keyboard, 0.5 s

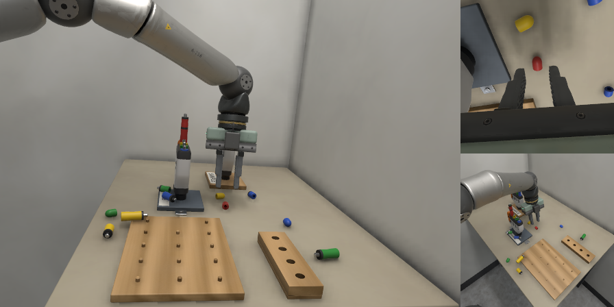R 15 223 750, 1 99 -16, 100 0 5, 29. Base. Camera 281, 2 20 98, 100 -10 0

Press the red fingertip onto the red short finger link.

> f13 s2
